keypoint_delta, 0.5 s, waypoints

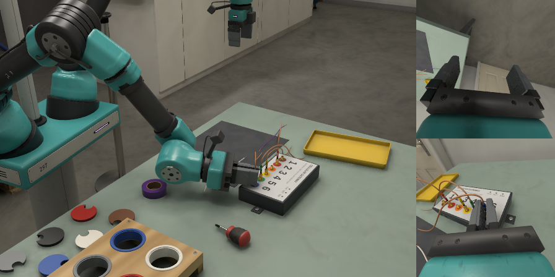R 94 622 979, 98 12 -13, -13 0 -99, 7. L 100 482 1624, 0 100 0, 43 0 90, 94. Camera 684, -1 47 88, 100 2 0

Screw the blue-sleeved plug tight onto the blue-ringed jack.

R531501567450498359430498383 L500500500
